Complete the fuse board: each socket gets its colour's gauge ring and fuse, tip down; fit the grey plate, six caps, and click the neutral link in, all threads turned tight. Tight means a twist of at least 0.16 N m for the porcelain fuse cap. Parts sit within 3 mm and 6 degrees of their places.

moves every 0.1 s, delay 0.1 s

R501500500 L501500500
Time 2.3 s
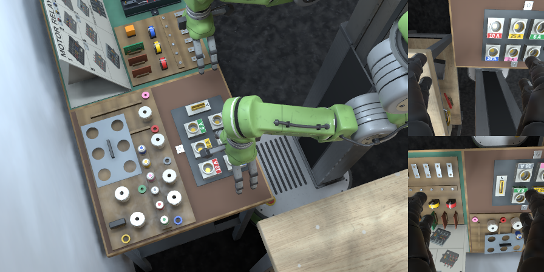C568 R496758421500600500533500406126t518426647i518574647m482574647r482426647e563723446 L518758339500600500467500594126t518574647i518426647m482426647r482574647e589722350

B504497500
B514490500
B525482500
B528480500
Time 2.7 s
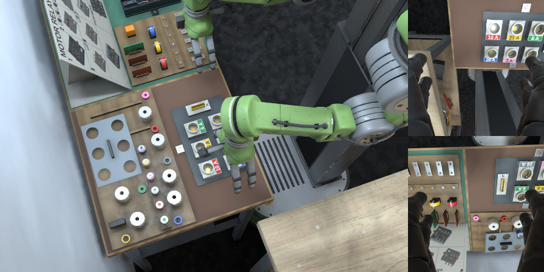C568 R492757422499600500533501406126t518426647i518574647m482574647r482426647e557723448 L514758341499600500467499594126t518574647i518426647m482426647r482574647e583723352

L492501503 B522484500
B511492500
hold
hold
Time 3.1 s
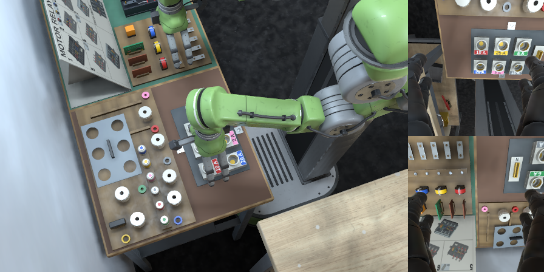C568 R480759426501600500533499406126t518426647i518574647m482574647r482426647e550723450 L502759344501600500467501595126t518574647i518426647m482426647r482574647e576722354

hold
hold
hold
hold
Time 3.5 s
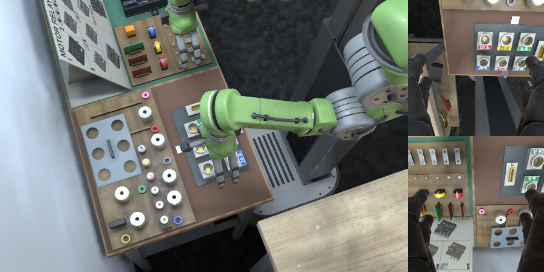C568 R484758424500600500533500406126t518426647i518574647m482574647r482426647e550723450 L506758343500600500467500594126t518574647i518426647m482426647r482574647e577722354

hold
hold
hold
R496499498 L503499501t500497500i500504500m500504500r500496500
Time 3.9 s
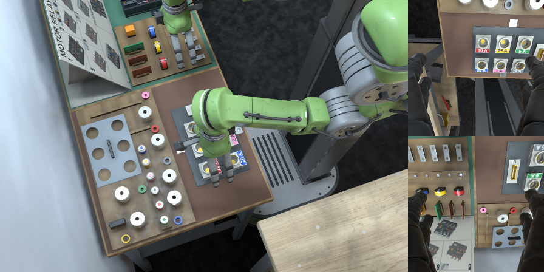C568 R482758425500600500533500406126t518426647i518574647m482574647r482426647e550723450 L505758344500600500467500594126t518574647i518426647m482426647r482574647e576722354

R485501496 L499501503t500491500i500509500m500509500r500491500
R470503495 L495502506500499500500t500488500i500512500m500512500r500488500
R459505497 L492503509t500490500i500511500m500511500r500489500
R457504508500500501500 L490504513500498500500t500493500i500511500m500511500r500489500
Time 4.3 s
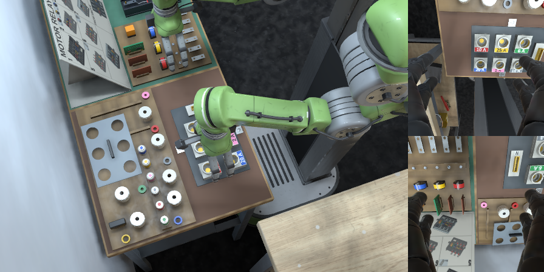C568 R472760423501600500533500406126t518426647i518574647m482574647r482426647e539724446 L504759346500600500466500594108t518562647i518438647m482438647r482562647e575723354

R462502521 L489506516500498500500t500494500i500511500m500511500r500489500
R472500534 L489506520500497501500t500495500i500511500m500511500r500489500
R481499542 L488506522500497501500t500494500i500511500m500511500r500489500
R485499546 L487506523501497501500t500493500i500511500m500511500r500489500
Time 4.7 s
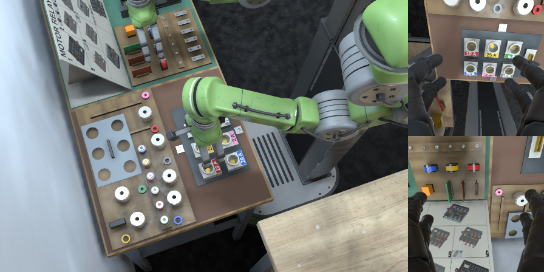C568 R458760436500600500533500406126t518426647i518574647m482574647r482426647e530724446 L498762354500600499463500593088t518555647i518451647m482451647r482549647e570726354

R486500543 L485507523501497500500t500492500i500511500m500511500r500489500e484505502
R489499533 L485508523500497500500t500491500i500512500m500512500r500488500e484502503
R493499522 L485508523500497501500t500491500i500512500m500512500r500488500e486501504
R497499511 L485508523501497501500t500491500i500512500m500512500r500488500e486501504
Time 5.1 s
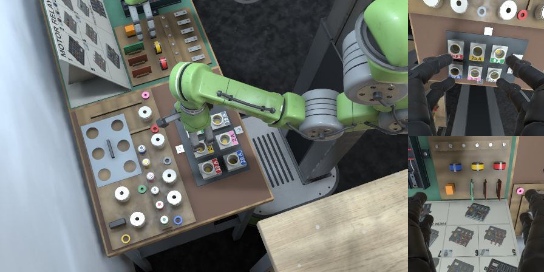C568 R453760450500600500533500406126t518426647i518574647m482574647r482426647e526723448 L491765364500600499458501591063t518544647i518465647m482465647r482535647e564728355

L486507523501497501500t500491500i500512500m500512500r500488500e486500505
R502499500 L486507522501496501500t500488500i500506500m500506500r500494500e486500506
L486508522500496501500t500488500i500505500m500505500r500495500
L486508523500497501500t500488500
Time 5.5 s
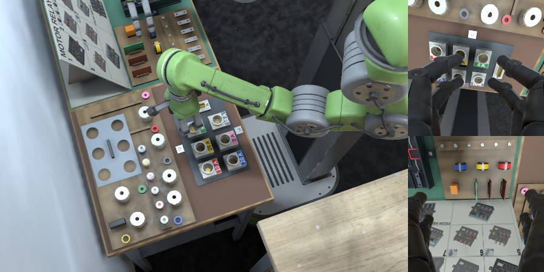C568 R453760451500600500533500406126t518426647i518574647m482574647r482426647e526723448 L485769374500600499454501589040t518531647i518475647m482475647r482525647e557728358

L486508523501497501500t500493498i500514496m500514496r500486496
L485508522501497501500t500498500i500501500m500501500r500499500
L485509522501497501500t500498500
L486509522500497501500
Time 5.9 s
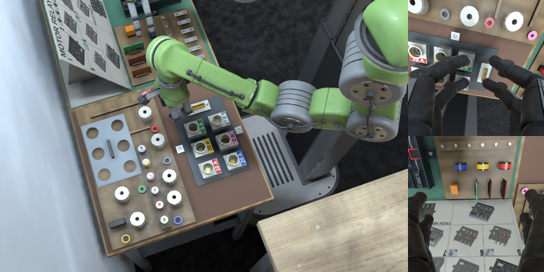C568 R453760451500600500533500406126t518426647i518574647m482574647r482426647e526723448 L478773384500600500450500586029t518525647i518480646m482480646r482520646e549730362

L486509522500497501500
L486510522501497501500
L486510522501496501500
L487510522501497501500
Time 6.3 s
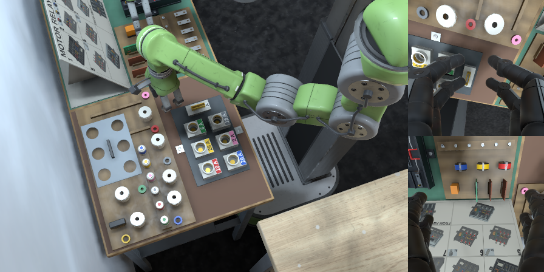C568 R453760451499600500533500406126t518426647i518574647m482574647r482426647e526723448 L471778394500600500445500584030t518523647i518477647m482477647r482523647e542731367

L486511521501497501500
L487512521501497501500
L487512520500496501500
L487513520500497501500
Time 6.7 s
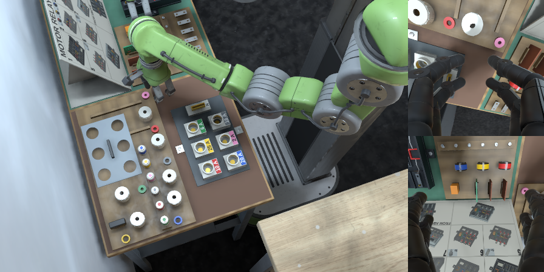C568 R453760451500600500533500406126t518426647i518574647m482574647r482426647e526723448 L465783403500600499441501581030t518523647i518477647m482477647r482523647e535731372

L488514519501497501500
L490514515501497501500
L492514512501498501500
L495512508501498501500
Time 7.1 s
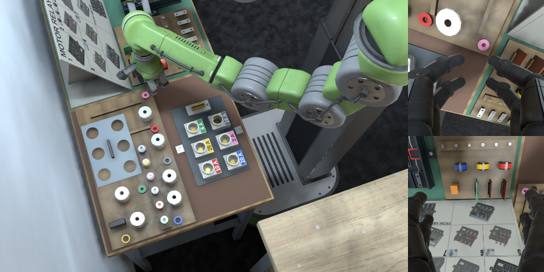C568 R453760452500600500533500406126t518426647i518574647m482574647r482426647e526723448 L460789411500600500438500579030t518523647i518477647m482477647r482523647e529730377

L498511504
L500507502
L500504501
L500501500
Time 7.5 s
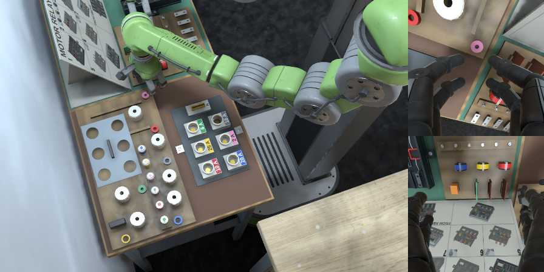C568 R453760451500600500533500406126t518426647i518574647m482574647r482426647e526723448 L459793412500600500437500578030t518523647i518477647m482477647r482523647e528730378

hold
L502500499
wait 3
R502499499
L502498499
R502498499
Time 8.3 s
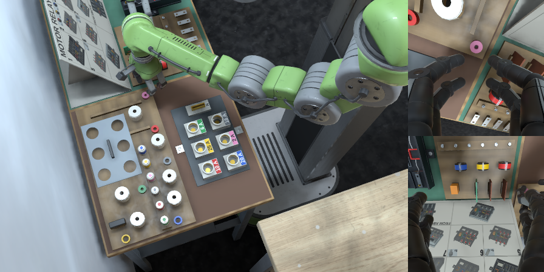C568 R453760451500600500533500406126t518426647i518574647m482574647r482426647e526723448 L459793412500600500437500578030t518523647i518477647m482477647r482523647e529730377

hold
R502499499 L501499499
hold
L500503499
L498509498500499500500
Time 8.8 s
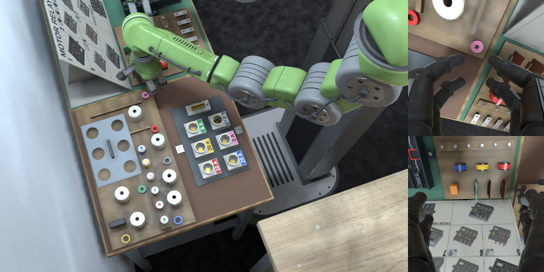C568 R453760451500600500533500406126t518426647i518574647m482574647r482426647e526723448 L459793412499600500437500578030t518523647i518477647m482477647r482523647e529731377

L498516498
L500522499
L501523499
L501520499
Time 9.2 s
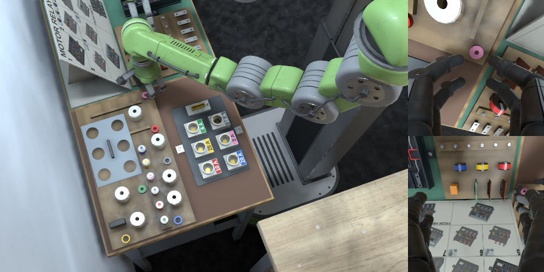C568 R453760451500600500533500406126t518426647i518574647m482574647r482426647e526723448 L458801412500600500437500577030t518523647i518477647m482477647r482523647e527732378

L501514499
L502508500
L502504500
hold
